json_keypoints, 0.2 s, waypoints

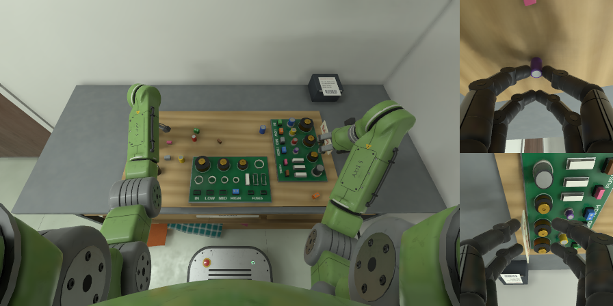R 468 -340 145, 34 0 -94, -1 100 0, 37, tips 18 -27 146, 18 26 146, -18 26 147, -18 -26 147. L 578 339 42, 10 33 -94, -96 29 0, 11, tips 18 13 146, 18 -14 146, -18 -6 146, -18 5 147. Base. Head 0 60. Camera 100 0 742, 50 0 -87, 0 -100 0
{"right": {"points": [427.1, -339.9, 257.7, 468.2, -368.2, 144.9, 467.8, -311.0, 144.9], "thumb": [18.5, -26.8, 146.5], "index": [18.4, 26.4, 146.4], "middle": [-18.4, 26.3, 146.9], "ring": [-18.4, -26.4, 146.5]}, "left": {"points": [566.7, 300.2, 154.8, 563.7, 343.8, 42.0, 593.0, 335.1, 42.0], "thumb": [18.5, 12.9, 146.0], "index": [18.4, -13.7, 145.8], "middle": [-18.4, -5.8, 146.4], "ring": [-18.4, 4.7, 146.6]}, "base": [0.0, 0.0, 0.000], "head": [0.002, 1.049]}

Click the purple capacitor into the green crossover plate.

{"right": {"points": [426.9, -340.0, 257.7, 468.1, -368.2, 144.9, 467.7, -311.2, 145.0], "index": [18.4, 26.0, 146.4], "middle": [-18.4, 26.1, 146.9], "ring": [-18.4, -26.0, 146.7]}, "left": {"points": [566.7, 300.4, 154.8, 568.7, 342.4, 41.9, 587.9, 336.7, 41.9], "thumb": [18.5, -17.7, 127.1], "index": [18.4, 27.9, 116.9], "middle": [-18.4, 36.6, 111.9], "ring": [-18.4, -37.7, 111.1]}}
